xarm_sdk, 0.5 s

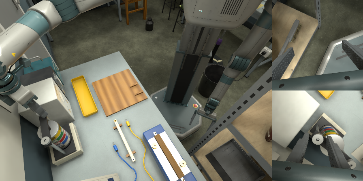R 648 -614 1115, -1 1 -100, 28 96 0, 46. L 239 188 459, 46 -12 -88, -22 -97 1, 128. Base. Camera 827 -157 1667, -55 -16 -82, -26 97 -2
right.set_servo_cartesian([648.3, -614.5, 1114.5, 179.8, -0.9, 163.9])
right.set_gripper_position(306)
left.set_servo_cartesian([238.6, 188.3, 459.4, 179.2, -28.3, -12.6])
left.set_gripper_position(850)
base.move(0.0, 0.0, 0.0)

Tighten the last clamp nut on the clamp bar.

right.set_servo_cartesian([585.0, -575.8, 1180.2, 179.8, -0.8, 163.9])
left.set_servo_cartesian([238.6, 188.5, 459.4, 179.1, -28.3, -12.6])
